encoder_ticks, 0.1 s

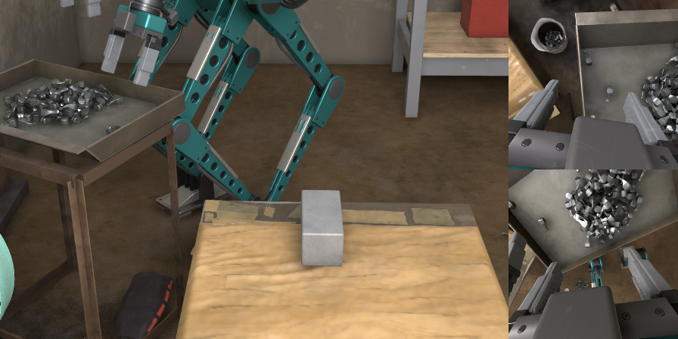R joints 72 -3 -82 71 -110 92 -107, 445 84 366, 0 0 -100, 0 -100 0, 94. L joints 10 33 -17 107 23 -80 27, 475 279 277, 45 2 -89, 5 -100 0, 94. Torso joints 56. Camera 1297 1568 838, -59 -66 -46, -74 67 -1
2870,2016,1115,2861,800,3100,826,94,2159,2418,1850,3268,2312,1134,2351,94,56

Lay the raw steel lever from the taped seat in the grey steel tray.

done
